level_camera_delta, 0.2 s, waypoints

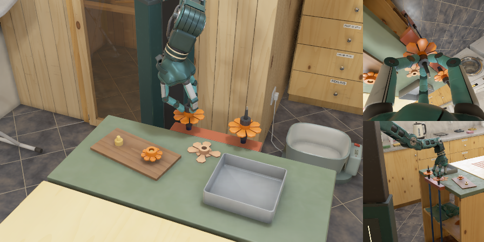R 23 619 970, 29 96 0, 96 -29 0, 21, tips 0 -18 151, 17 10 152, -16 9 152. Base. Camera 1576, 0 57 82, 100 -1 0

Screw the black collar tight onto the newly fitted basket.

R501499501500558500485t500521489i471484480m528485481 B500500500
